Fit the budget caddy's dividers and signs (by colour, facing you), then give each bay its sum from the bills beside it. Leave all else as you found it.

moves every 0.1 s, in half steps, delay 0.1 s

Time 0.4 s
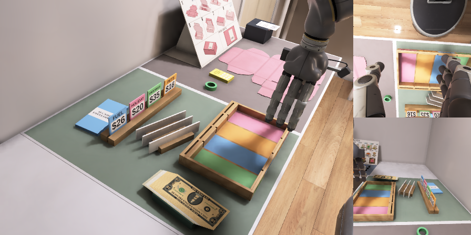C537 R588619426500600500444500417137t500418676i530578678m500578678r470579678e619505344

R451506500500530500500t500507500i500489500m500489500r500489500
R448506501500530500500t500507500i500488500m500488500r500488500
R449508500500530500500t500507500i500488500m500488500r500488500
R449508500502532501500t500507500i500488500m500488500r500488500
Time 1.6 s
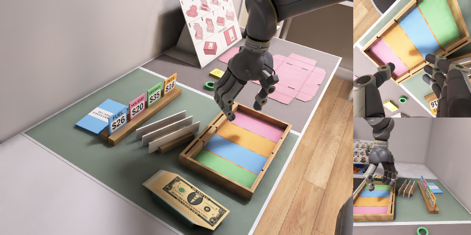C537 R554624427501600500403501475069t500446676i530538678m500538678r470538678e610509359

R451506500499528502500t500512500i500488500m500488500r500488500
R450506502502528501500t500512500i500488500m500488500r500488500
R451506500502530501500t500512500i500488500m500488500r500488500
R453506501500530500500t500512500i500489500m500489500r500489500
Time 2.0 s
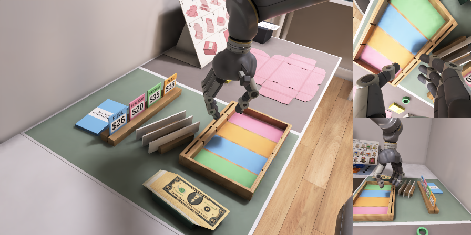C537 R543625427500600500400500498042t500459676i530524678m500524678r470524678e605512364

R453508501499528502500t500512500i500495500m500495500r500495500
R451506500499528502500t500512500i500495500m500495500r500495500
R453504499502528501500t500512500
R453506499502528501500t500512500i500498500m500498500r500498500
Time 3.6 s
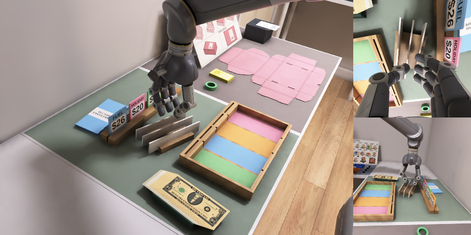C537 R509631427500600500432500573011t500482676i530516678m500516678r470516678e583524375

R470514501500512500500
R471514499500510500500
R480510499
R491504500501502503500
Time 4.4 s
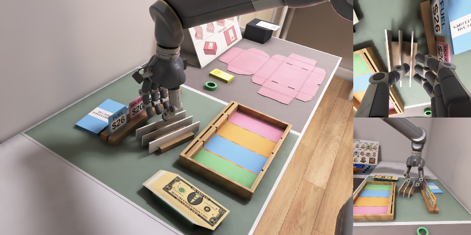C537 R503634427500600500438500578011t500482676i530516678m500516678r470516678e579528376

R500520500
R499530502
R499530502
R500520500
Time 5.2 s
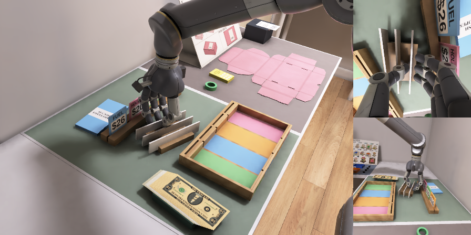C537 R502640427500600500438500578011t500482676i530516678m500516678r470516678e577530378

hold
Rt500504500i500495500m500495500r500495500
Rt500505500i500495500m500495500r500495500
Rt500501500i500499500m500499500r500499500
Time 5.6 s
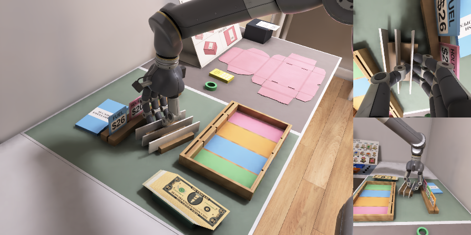C537 R502640427500600500438500578002t500485676i530510678m500510678r470510678e577530377

Rt500507497i500497498m500497498r500497498
Rt500516492i500493496m500493496r500493496
Rt500524487i500488494m500488494r500488494
R500488500500498500500
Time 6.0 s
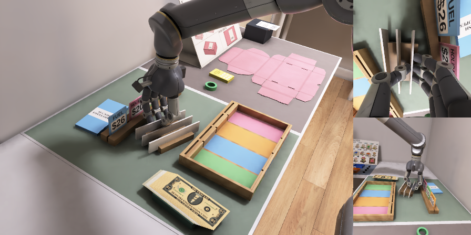C537 R502640427500600500438500578000t500487675i530509677m500509677r470509677e577530378

R501468498500494500500i500488495m500488495r500488495
R507454499500486500500
R513450502500474500500
R523456503500466500500
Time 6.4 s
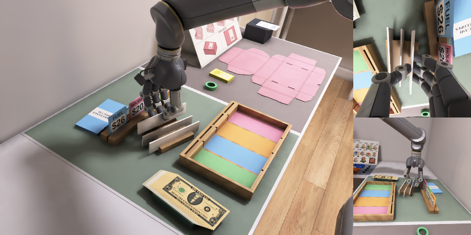C537 R504632427499600500429500571000t500488675i530509677m500509677r470509677e580527376

R533462501499464502500
R539472501499464502500
R538482503499464502500
R536490504499464502500
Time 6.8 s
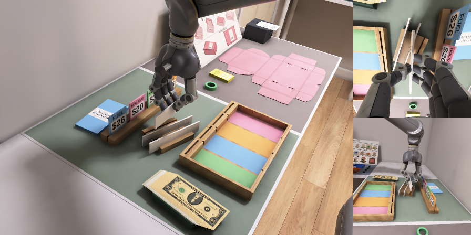C537 R512625428498600500412498548000t500488675i530509677m500509677r470509677e588522374

R537492502499464502500
R541494502500464500500
R544498501500464500500
R545500504499464502500
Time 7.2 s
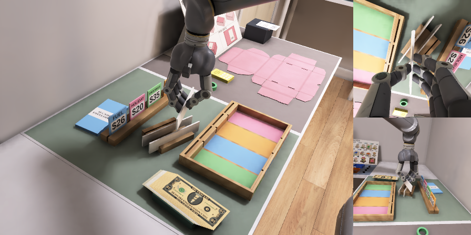C537 R521624428497600499402497521000t500488675i530509677m500509677r470509677e595518372

R549500504499464502500
R552502503499464502500
R555504502499464502500e538488496
R556506503499464502500
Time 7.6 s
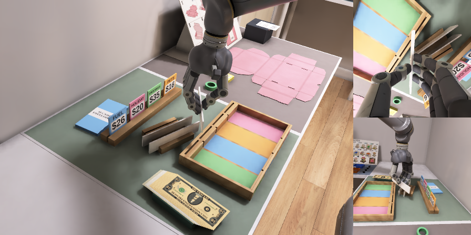C537 R532625429495600498400495493000t500488675i530509677m500509677r470509677e603515371

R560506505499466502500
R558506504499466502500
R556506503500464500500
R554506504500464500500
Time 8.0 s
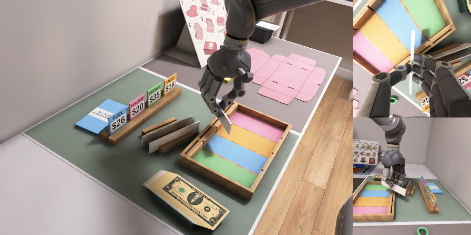C537 R545626430495600496406494466000t500488675i530509677m500509677r470509677e609513368

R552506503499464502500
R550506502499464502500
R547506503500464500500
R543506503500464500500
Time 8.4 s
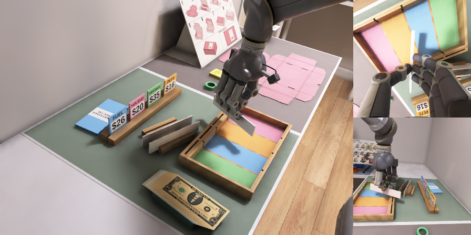C537 R556628430495600495419493441000t500494672i530501674m500510677r470501674e614512366

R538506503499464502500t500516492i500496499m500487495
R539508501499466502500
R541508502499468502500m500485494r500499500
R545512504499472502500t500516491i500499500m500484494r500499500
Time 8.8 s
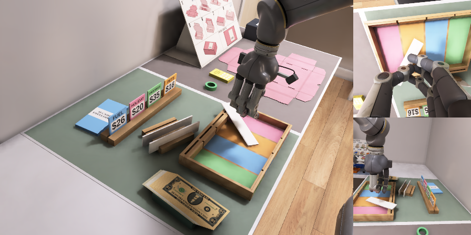C537 R565629431495600493438491422000t500495672i530497673m500512678r470498672e618511366

R547518503500480500500r500499500
R532516502500490500500i500499500m500483494r500499500
Rt500511494i500501501m500486495r500501501
Rt500506497i500504503m500489497r500504503
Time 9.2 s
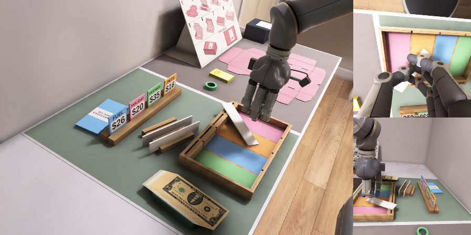C537 R572632432495600492446491416000t500495672i530497673m500512678r470497673e620511366

Rt500500499i500507503m500492498r500506503
R500500500500502500500t500497500i500508503m500495499r500508503
R500498500500510500500t500487501i500517503m500507500r500517503
R500496500500518500500t500478502i500527503m500520500r500527503
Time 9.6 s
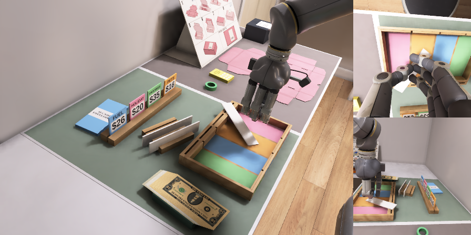C537 R572632432495600492443491418000t500490673i530506676m500511678r470506676e620511365

R500496500498528499500t500472502i500522501m500519500r500522501
R500496500498534499500i500519501m500520500r500519501
R497494501498536499500i500512500m500511500r500512500
R497494501499536497500
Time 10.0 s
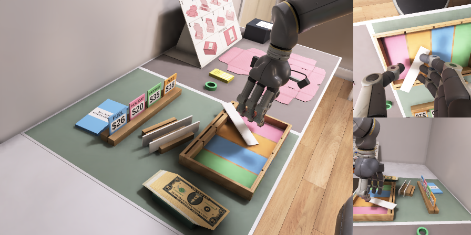C537 R572631432493600493425490435046t500465676i530530678m500533679r470530678e619510364

R496496503499536497500
R496498503498536499500
R496498503498536499500
R495498502498536499500t500501500m500499499
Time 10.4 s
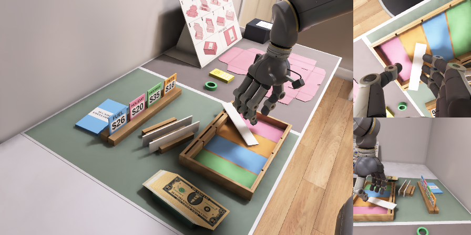C537 R571630432493600493410491458050t500462675i530534678m500536679r470534678e618510363

R497498501499538497500
R497498501499536497500m500499500
R497500501498536499500
R496500503498536499500
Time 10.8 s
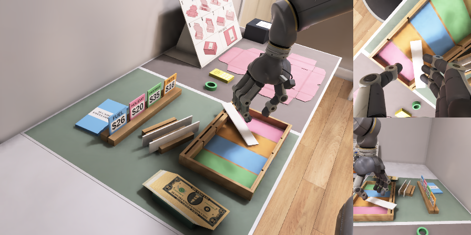C537 R570630433493600494401492486049t500463675i530534678m500535678r470534678e617510363

R497498501498536499500
R497498501499536497500
R497500501499536497500
R495500502498536499500
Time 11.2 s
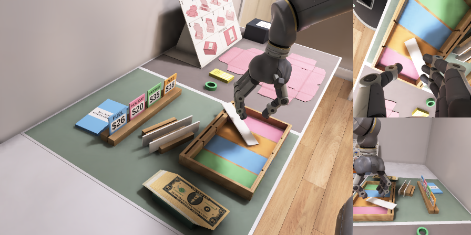C537 R570630433493600495401493515048t500463675i530534678m500535678r470534678e616510362

R496500503498536499500
R496500503501536498500
R495500502501536498500
R496500503498536499500
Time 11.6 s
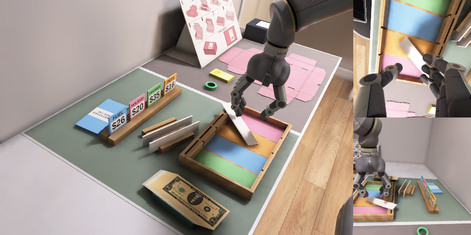C537 R569630434493600497409495542048t500463675i530534678m500535678r470534678e614510362

R496500503498538499500
R495502502498538499500
R495500502498536499500
R494500504498536499500
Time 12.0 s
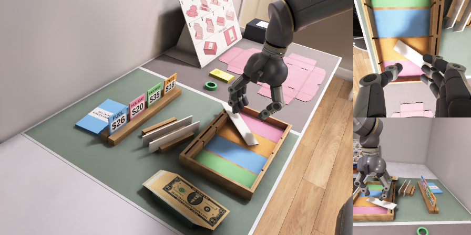C537 R568630434493600498425496566048t500463675i530534678m500535678r470534678e613510362

R496500503498536499500
R495502502500536500500
R494502504500536500500
R496500503499536502500
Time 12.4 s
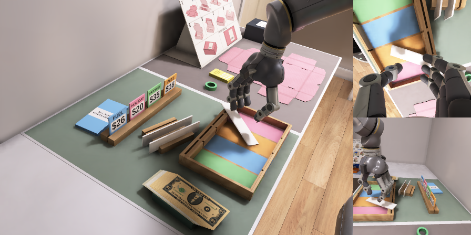C537 R566630435492600499447497585048t500463675i530534678m500535678r470534678e612510362

R496500503499536502500
R495500502499536502500
R495502502499536502500
R496502503499536502500
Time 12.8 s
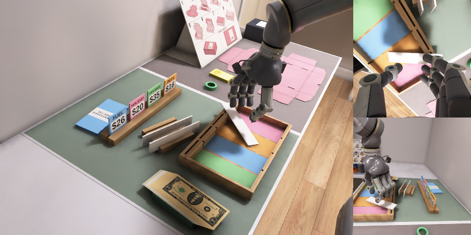C537 R565631435491600500473497596048t500463675i530534678m500535678r470534678e611510361

R496500503499536502500
R495502502499536502500
R496502500499536502500
R497502501499536502500
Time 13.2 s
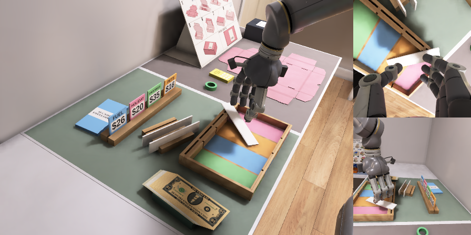C537 R564631436490599502502498600048t500463675i530534678m500535678r470534678e610510360

R497500501499536502500e504500500
R496502503499536502500
R498502504499536502500
R497502501499536502500
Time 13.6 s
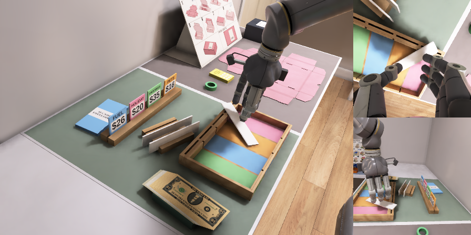C537 R564631437490599504530499595048t500463675i530534678m500535678r470534678e610510360

R497502501499536502500
R497502501499536502500
R495502502499538502500
R495502502499538502500
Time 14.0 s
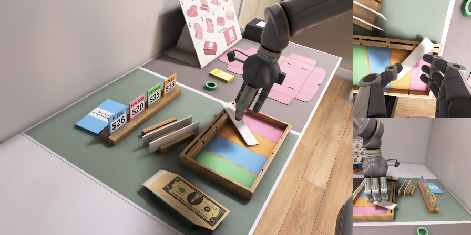C537 R563632437490599506556500583048t500463675i530534678m500535678r470534678e609510359

R496504503499536502500
R497506501499536502500
R497506501499536502500
R496504500499536502500
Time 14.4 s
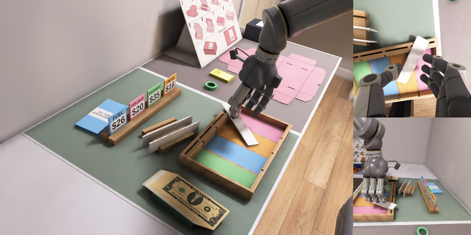C537 R562633437490599508577502564048t500463675i530534678m500535678r470534678e608510359

R497504501499536502500
R498506499501532503500
R500504500502524501500
R500502500500516500500
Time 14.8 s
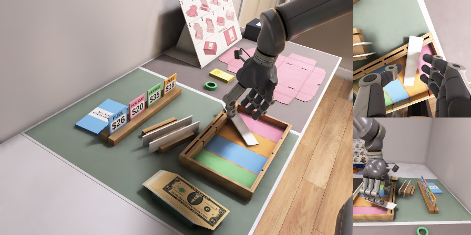C537 R562634437492599511590503543048t500463675i530534678m500535678r470534678e607510358

R499502502500512500500
R500502500500508500500
R500500500
hold
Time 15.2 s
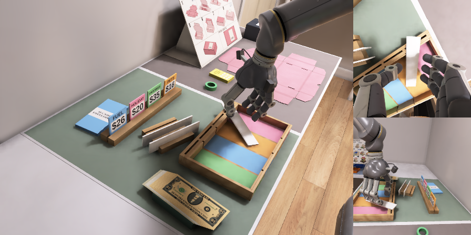C537 R562634438492599511593503537048t500463675i530534678m500535678r470534678e606510358

hold
hold
R500514500
R500528500
R500530500
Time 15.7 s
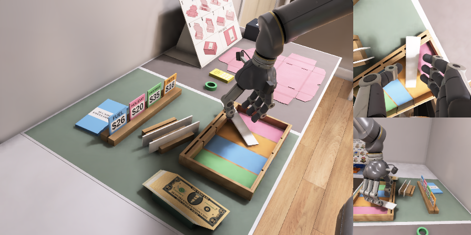C537 R562638438492599511593503538048t500463675i530534678m500535678r470534678e605510360

R500526500
R501522498
R500518500
R500510500
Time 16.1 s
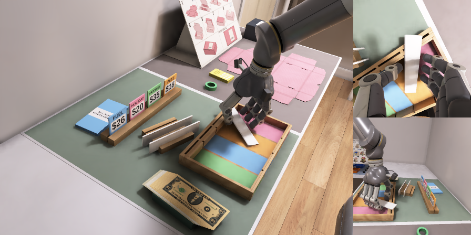C537 R562643438492599511593503538048t500463675i530534678m500535678r470534678e604512363

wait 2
Rt500503500i500495500m500495500r500496500
Rt500504500m500494500r500495500
Rt500504500i500495500
Rt500504500i500495500m500494500r500495500
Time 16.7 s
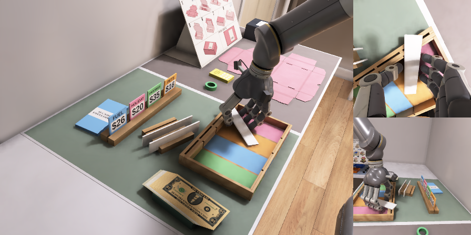C537 R562643438492599511593503538042t500465675i530531678m500530678r470531678e604512363

Rt500504500i500495500m500494500r500495500
Rt500504500i500495500m500494500
Rt500499500i500495500m500499500r500495500
Rt500501500i500499500m500498499r500499500
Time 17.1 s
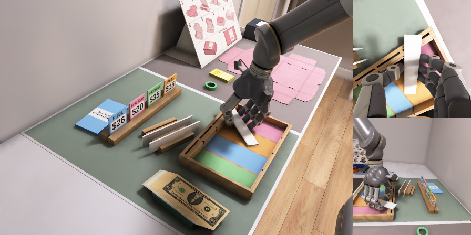C537 R562643438492599511593503538036t500467676i530525679m500526679r470526678e604512363

Rt500504499i500499499m500497499
Rt500509498i500498499m500496499r500499499
Ri500497499m500496499r500498499
Rm500495499r500497499
Rt500508498i500496499r500496499
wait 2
R500488500
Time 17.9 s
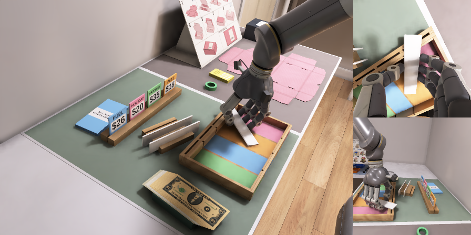C537 R562643438492599511593503538034t500469676i530526678m500526678r470526678e604512363

R499476497
R496470494
R491472487498502499500
R477478464497504496500
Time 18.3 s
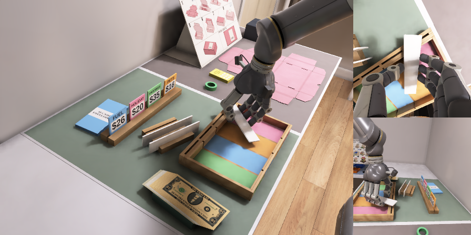C537 R561637436492599511593503537034t500469676i530526678m500526678r470526678e605510359

R461484439495506493500
R451488423493508492500
R448494419492510489500
R449498417492510489500
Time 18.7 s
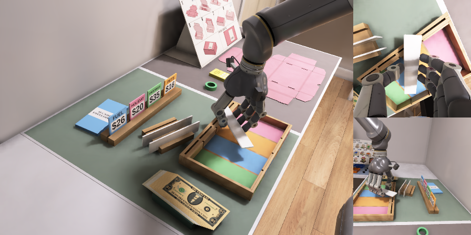C537 R551635420499600506595499531034t500469676i530526678m500526678r470526678e603509353

R447500416491510491500
R448502419491510491500
R450508424491510491500
R463516444494506495500e480506508
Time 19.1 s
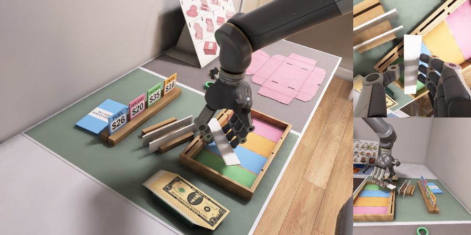C537 R540635402507600500597494524034t500469676i530526678m500526678r470526678e598509351

R481522466496502498500
R495516487498502499500
hold
hold
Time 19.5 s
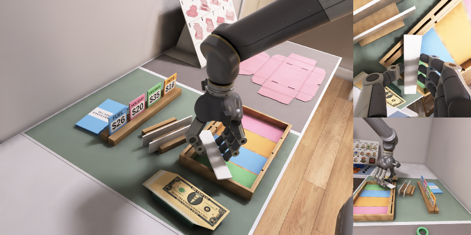C537 R537638397508600499597492522034t500469676i530526678m500526678r470526678e596510352

hold
hold
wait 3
R498506499
R498512499
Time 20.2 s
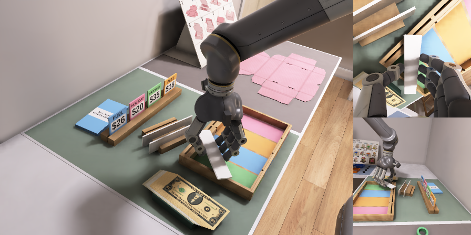C537 R537639398508600499597493522034t500469676i530526678m500526678r470526678e596510352

R500514500
R502512501
hold
hold
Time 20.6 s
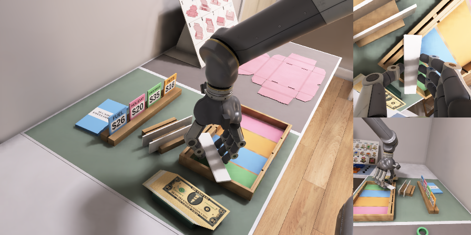C537 R537641398508600499597493522034t500469676i530526678m500526678r470526678e595511353

R500500500
hold
Rt500506499i500497500m500496499r500497500
Rt500502500i500499500m500499500r500499500
Rt500499500i500501500m500501500r500501500
Rt500498500i500502500m500502500r500502500
Rt500497500i500504500m500504500r500504500
Rt500496500i500505500m500505500r500505500
Rt500491500i500511500m500511500r500510500
Rt500494500
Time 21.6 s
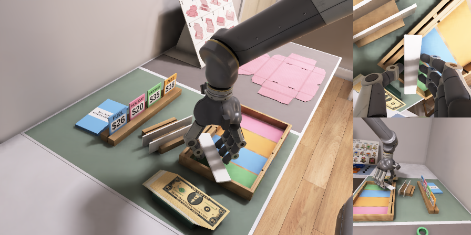C537 R537641398508600499597493522042t500465676i530530678m500530679r470531678e595511353

hold
Rr500503500
hold
Rt500498500
R500500500498498504500
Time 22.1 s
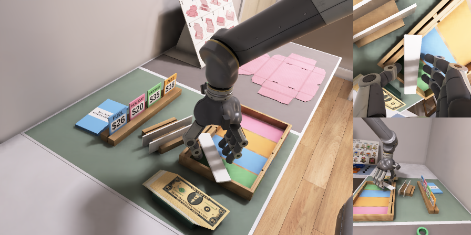C537 R537641398508600499597493522055t500460676i530538679m500538679r470538678e595511353

R502500496499498515500
R503498495499500529500
R505496494497500534500
R505498494493500532500
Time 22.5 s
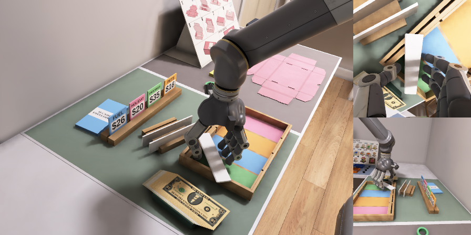C537 R537641397493600498597507523056t500459676i530539679m500539679r470538678e602508350

R504500495490500533500t500501500
R504500495493500532500t500501500
R504502497495500524500
R501500498495500515500
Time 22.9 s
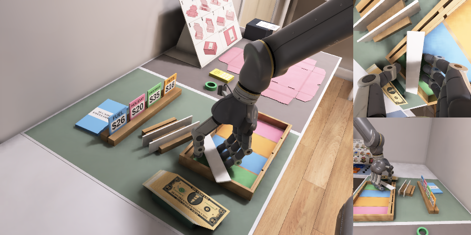C537 R538641396470595493592531522056t500459676i530539678m500539679r470538678e608507349

hold
R501500498499500502500
hold
hold
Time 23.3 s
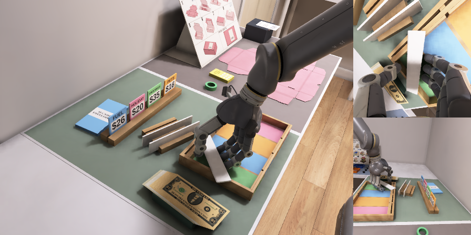C537 R538641395465593491591536522056t500460676i530539678m500539679r470538678e609507349

R493500501
R487502498
R486502497
R488498497
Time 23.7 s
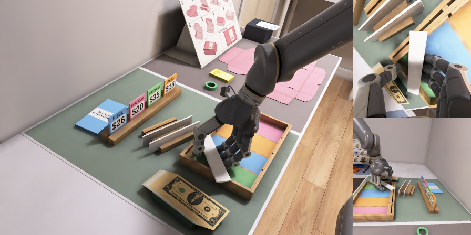C537 R536641395465593491591536522056t500460676i530539678m500539679r470538678e608507350

R492494498
R496490500
R498486499
R498486499
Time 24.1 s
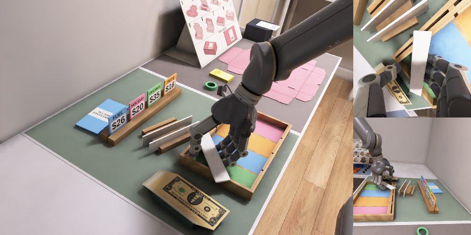C537 R534640395465593491591536522056t500460676i530539678m500539679r470538678e608507349

R496486500
R494486499
R490484497
R488484497
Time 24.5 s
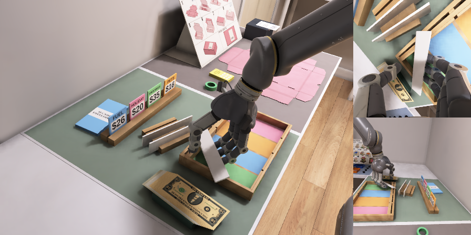C537 R533636395465593491591536522056t500460676i530539678m500539679r470538678e609506347

hold
hold
hold
R500498500
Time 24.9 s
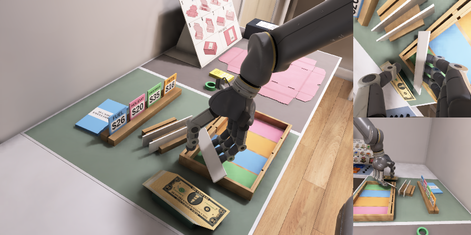C537 R532635394465593491591536522056t500460676i530539678m500539679r470538678e609506347

Rt500505500i500494500m500494500r500495500
hold
Rt500505500r500495500
Rt500505500i500494500m500494500r500495500
